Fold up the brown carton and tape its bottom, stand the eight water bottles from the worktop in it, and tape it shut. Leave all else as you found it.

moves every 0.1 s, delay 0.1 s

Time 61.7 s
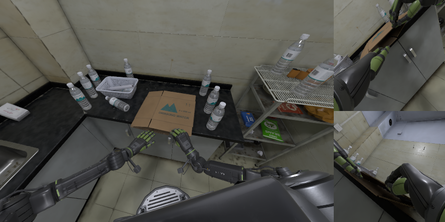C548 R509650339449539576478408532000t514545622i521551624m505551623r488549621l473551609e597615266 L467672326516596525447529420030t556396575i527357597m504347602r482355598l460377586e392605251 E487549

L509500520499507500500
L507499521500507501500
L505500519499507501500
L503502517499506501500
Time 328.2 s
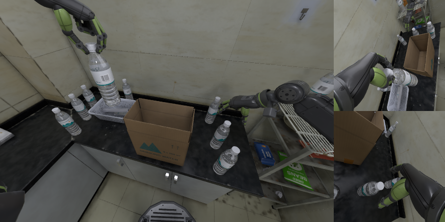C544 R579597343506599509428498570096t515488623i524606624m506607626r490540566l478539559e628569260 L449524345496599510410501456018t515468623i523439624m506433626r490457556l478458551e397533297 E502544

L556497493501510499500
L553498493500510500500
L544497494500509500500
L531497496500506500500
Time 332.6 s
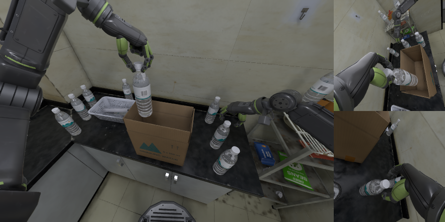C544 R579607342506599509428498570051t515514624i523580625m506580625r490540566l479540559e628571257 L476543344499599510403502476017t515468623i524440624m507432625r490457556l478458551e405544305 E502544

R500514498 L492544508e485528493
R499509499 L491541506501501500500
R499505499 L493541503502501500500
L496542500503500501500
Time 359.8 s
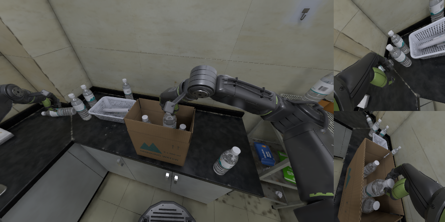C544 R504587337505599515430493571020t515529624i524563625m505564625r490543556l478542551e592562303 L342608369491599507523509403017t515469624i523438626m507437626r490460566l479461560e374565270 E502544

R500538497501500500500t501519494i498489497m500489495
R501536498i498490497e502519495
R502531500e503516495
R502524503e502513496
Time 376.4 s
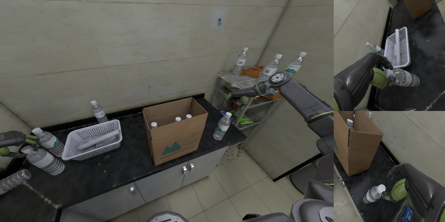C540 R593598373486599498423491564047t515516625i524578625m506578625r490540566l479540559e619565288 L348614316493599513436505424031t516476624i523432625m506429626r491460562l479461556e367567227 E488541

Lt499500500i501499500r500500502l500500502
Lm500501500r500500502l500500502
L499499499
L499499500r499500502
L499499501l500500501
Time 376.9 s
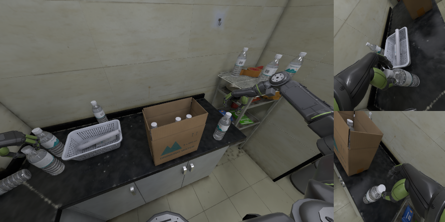C540 R593598373486599498423491564047t515516625i524578625m506578625r490540566l479540559e619565288 L347614316493599513436505423032t515477624i524431625m506430625r491460565l479461559e367567228 E488541

L499499501
L499498500r500499500
L499498499
hold
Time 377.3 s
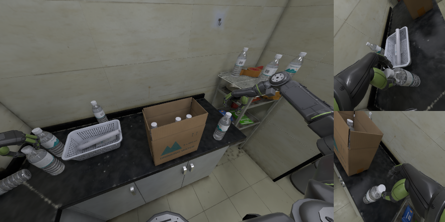C540 R593598373486599498423491564047t515516625i524578625m506578625r490540566l479540559e619565288 L347613317493599513436505424032t515477624i524431625m506430625r490460566l479461560e367568228 E488541

hold
Lt500496501i500503501m500505500
hold
Lt500495500i500505500m500505500
Lt501495499i499502499m500502499
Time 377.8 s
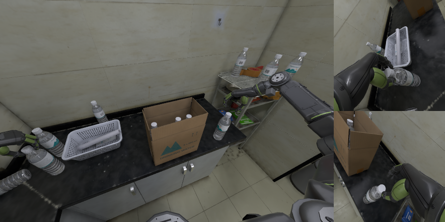C540 R593598373486599498423491564047t515516625i524578625m506578625r490540566l479540559e619565288 L347613317493599513436505424026t515475625i524433626m506434626r490460566l479461560e367568228 E488541

Lt502483495i499507498m500507497r500500498l500500498
Lt503470489i498513496m500513494r500500497
Lt505460480i497520492m499520490r500500497l501500497
Lt505461481m499521490r500500497
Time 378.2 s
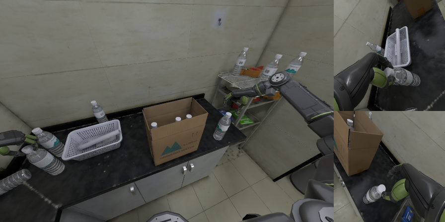C540 R593598373486599498423491564047t515516625i524578625m506578625r490540566l479540559e619565288 L347613317493599513436505424021t515471624i524436625m506434625r490460564l479461558e367568228 E488541

Lt505461481i497520492m499522489r500500497l501499497
Lt504464483i498520493m499522490r500500497
Lt504467486i498518494m499520491r500500497l500500498
Lt503471488i498515495m500517493r500499497l500500498
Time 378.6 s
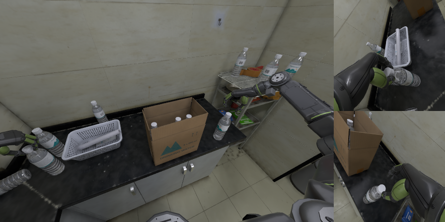C540 R593598373486599498423491564047t515516625i524578625m506578625r490540566l479540559e619565288 L347613317493599513436505424019t515470624i524437625m505435626r490460560l479460555e367568228 E488541

Lt503476491i498511496m501513494l500499498
Lt502482494i498509497m501511495r500499498l500499498
Lt501484496i498507498m501509496
Lt501485496m500510496r500499499l500499499
Lt502482494i499508497m500511495
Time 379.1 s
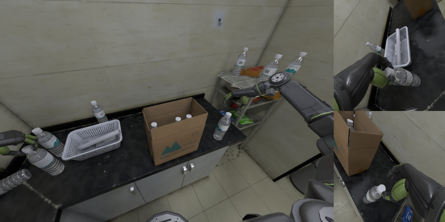C540 R593598373486599498423491564047t515516625i524578625m506578625r490540566l479540559e619565288 L347613317493599513436505424021t515472624i524436625m506435626r490459557l478459552e367568229 E488541

L501495499t502480494i499509498m500512495r499499499l500499499
L501490499t502477492i498510497m500513494r499499499
L500481499t502474490i498512496m499515493
L500471499t502475491i498511496m499514493
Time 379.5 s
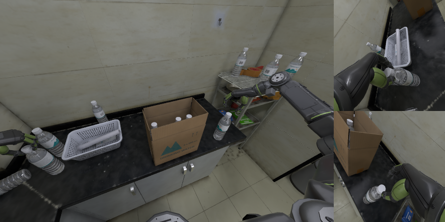C540 R593598373487599498423491564047t515516625i524578625m506578625r490540566l479540559e619565288 L347610316493599513436505424020t515471624i524437625m506435626r490457556l478458551e367567228 E488541

L502458498t502476492
L502450498
L504445500
L507444502
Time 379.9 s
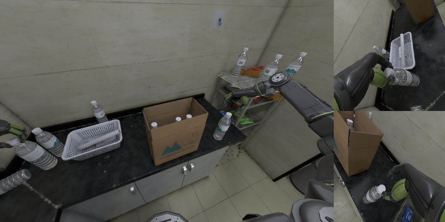C540 R593597373487599498423491564047t515516625i524578625m506578625r490540566l479540559e619565288 L347592317493599513436505424020t515471624i524437625m506435625r490457556l478458551e367563231 E488541

L516448508t502477492i498510497m500513494
L527455514500501500500e502490521
L539462519500502500500e503491521
L546468522500503500500
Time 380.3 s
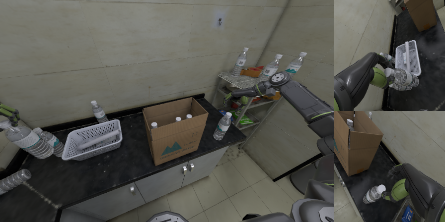C540 R593598373487599498423491564047t515516625i524578625m506578625r490540566l479540559e619565288 L358573322493599513435505424020t515471624i523437625m506435625r490457556l478458551e368559239 E488541

L551471524500503500500
L552471523500503500500t501478493i499510497
L553470520
L553471518501502500500
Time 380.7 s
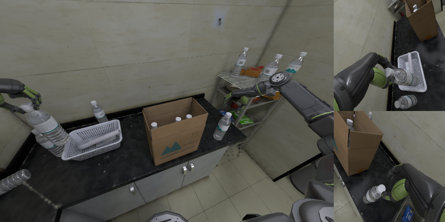C540 R593598373487599498423491564047t515516625i524578625m506578625r490540566l479540559e619565287 L380561333493599513432505427020t515471624i524437625m506435625r490457556l478458551e371557251 E488541

L553471517501503500500i498509497
L552471516501503499500
L553470514500503500500t501479493i498508497m500512494e518483532
L554470513500503500500e520479532
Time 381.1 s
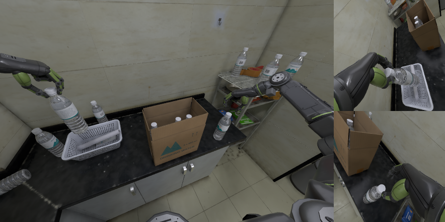C540 R593597373486599498423491564047t515516625i524578625m506578625r490540566l479540559e619565287 L403550340494599513429505430020t515471624i524437625m506435625r490457556l478458551e377552264 E488541

L553470512501503500500
L553470511501503500500t502477492i499510497m500514494
L553472510500502500500t502476492
L554470509500502499500t502475491i498511497m499515493
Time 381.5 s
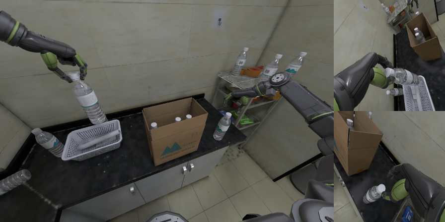C540 R593598373486599498423491564047t515516625i524578625m506578625r490540566l479540559e619565287 L426538346494599513426505433020t515471624i524437625m507435626r490457556l478458551e388543277 E488541

L554471508500503499500t502476492i498510497
L554472507501503500500t502477492m499514493
L555477505501503500500t502478493i498509497e534478518
L556483504501503500500t502479493m500513494e534481515
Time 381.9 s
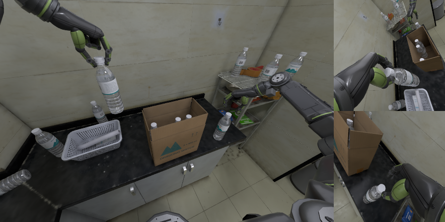C541 R592598372486599498423491564047t515516625i524578625m506578625r490540566l479540559e619565287 L450528350495599514423505436020t515471624i524437625m506435625r490457556l478458551e402533287 E488541

L557490502500503500500
L559494501500502500500
L560496499501502499500
L559498496501503499500
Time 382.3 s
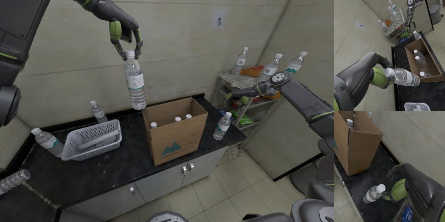C541 R592598372486599498423491564047t515516625i524578625m506578625r490540566l479540559e619565287 L476525351495599514421505439020t515471624i524437625m506435625r490457556l478458551e418528293 E488541

L556498494501503500500
L552497493500502500500
L540497494500502499500
L527497495e520494501
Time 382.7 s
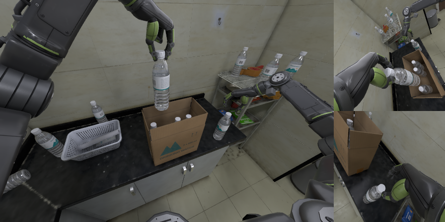C541 R592598372486599498423491564047t515516625i524578625m506578625r490540566l479540559e618565287 L498525350496599514419505442020t515471624i524437625m507435625r490457556l478458551e432525296 E488541

L512497497e510494499
hold
hold
hold
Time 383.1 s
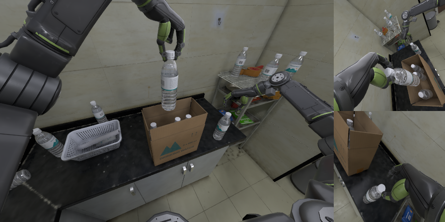C541 R592598372486599498423491564047t515516625i524578625m506578625r490540566l479540559e618565287 L502525349497599514419505442020t515471624i524437625m507435625r490457556l478458551e434524296 E488541

hold
hold
L499497497
hold
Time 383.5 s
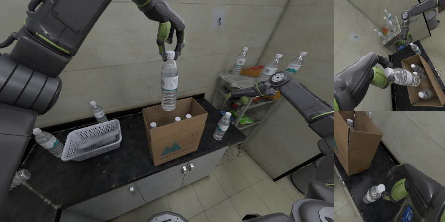C541 R592598372486599498423491564047t515516625i524578625m506578625r490540566l479540559e618565287 L502525349497599514419505442020t515471624i524437625m507435625r490457556l478458551e434524296 E488541

hold
hold
hold
hold
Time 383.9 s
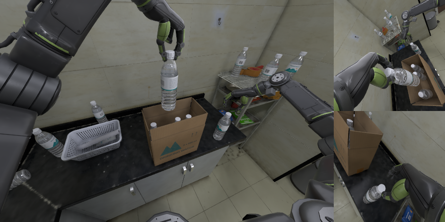C541 R592598372486599498423491564047t515516625i524578625m506578625r490540566l479540559e618565287 L502525349497599514419505442020t515471624i524437625m507435625r490457556l478458551e434524296 E488541

hold
R499502497500500498500t500498499i500503500m500503500 L499504496
R499507496500500496500 L498512495
R499513495501500493500t500498500 L497524496
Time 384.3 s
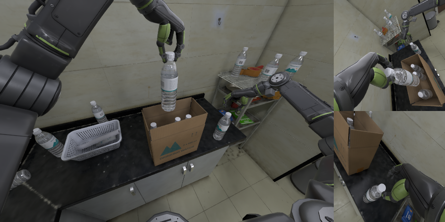C540 R592600372489599498423493564050t515514624i524580625m506580625r490540566l479540559e619565286 L502528349496599514419505442020t515471624i524437625m507435625r490457556l478458551e432526297 E488541

R499517495501500491500 L496534497
R499520496501500492500 L496541500
R499520497501501494500 L497543502
R499517497 L497544504
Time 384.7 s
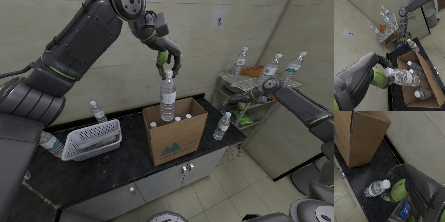C541 R593608371501600499423501564052t515513624i524580625m506581625r490540566l479540559e620566284 L501546349497599514419505442020t515471624i524437625m507435625r490457556l478458551e426539299 E488541

R500513497500500499500 L497543504
R499509498 L498541502501500500500
R498504498 L498541499m499514493e491526499
R499500498 L498540497502500501500e490522498
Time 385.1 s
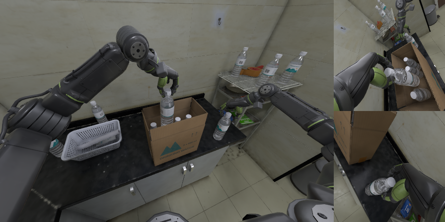C541 R592613371501600499423502564052t515513624i524580625m506581625r490540566l479540559e620567284 L500566351496599515419506442020t515471624i524437625m506435625r490457556l478458551e421551299 E488541

L499541496502500501500
L500540495503500501500
L500542495
L500540495502500500500
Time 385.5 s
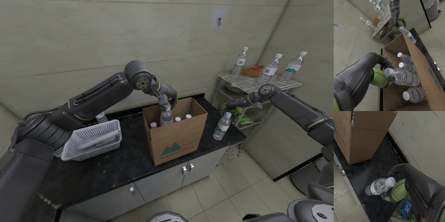C541 R593613371501600499423502564052t515513624i524580625m506581625r490540566l479540559e620567284 L500585350494598518419506442020t515471624i524437625m506435625r490457556l478458551e417563297 E488541

L500538496
L499538497
L499536498
L499531500
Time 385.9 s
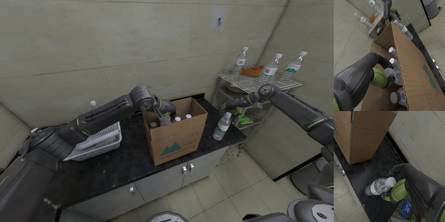C541 R593613371501600499423502564052t515513624i524580625m506581625r490540566l479540559e620567284 L500603349495598519419507442020t515471624i524437625m506435625r490457556l478458551e416573295 E488541

L498525502
L497516504
L497508505
L497503505
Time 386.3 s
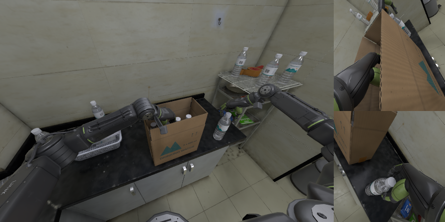C541 R593613371501600499423502564052t515513624i524580625m506581625r490540566l479540559e620567284 L499612351494598519419506442020t515471624i524437625m506435625r490457556l478458551e416578293 E488541

L498500503
hold
R499499499
hold
hold
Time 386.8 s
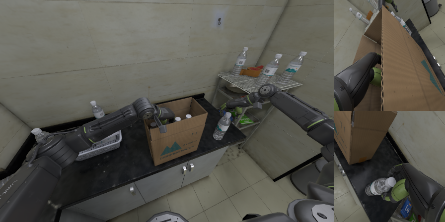C540 R593613371501600499423502564052t515513624i524580625m506581625r490540566l479540559e620567284 L499612353495598519419507442020t515471624i524437625m506435625r490457556l478458551e416578294 E488541

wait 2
R499498498
R498497498
hold
R499498499
hold
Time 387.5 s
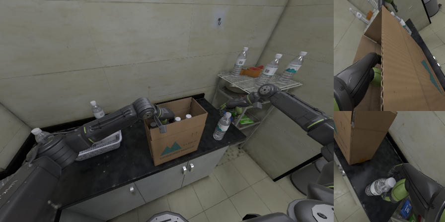C540 R592613371501600499423502564052t515513624i524580625m506581625r490540566l479540559e620567284 L499612353494598519419506442020t515471624i524437625m506435625r490457556l478458551e416578294 E488541

hold
L499497499
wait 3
L499497498500500500500
hold
Lm499515493
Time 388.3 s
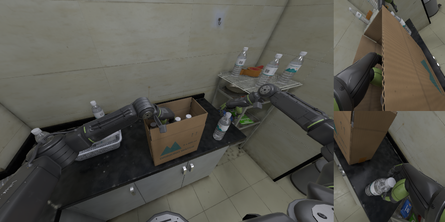C540 R592613371501600499423502564052t515513624i524580625m506581625r490540566l479540559e620567284 L499612353494598518419506442020t515471624i524437625m506435625r490457556l478458551e416578294 E488541

hold
Rt500508500i500493500m500493500 L500499499t501485496i499506498m500511495
Rt500513500i500488500m500488500 Lt500496499i500502500m501503499
Rt500512500i500488500m500488500 Lt500501500i500499500m501498500
